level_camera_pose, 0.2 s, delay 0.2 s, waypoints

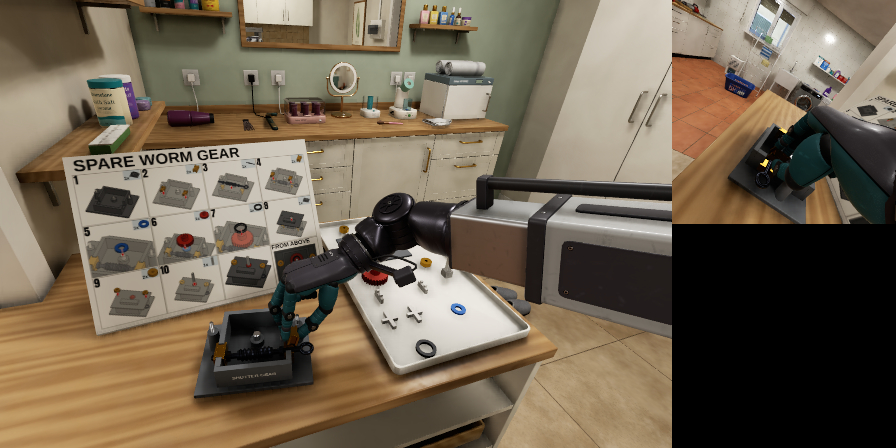R -49 387 353, -29 92 -25, -92 -34 -21, 11, tips 14 34 122, 23 60 122, 6 60 123, -8 28 64, -17 31 56. Base. Camera 1297, 2 50 87, 100 -4 0
R488597338471592475408466479011t500500500i500500500m500500500r500500500l500500500 B500500500

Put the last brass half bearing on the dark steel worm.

R488598338469593478406466490000t501511496i499495499m500494498r500500499l501500500
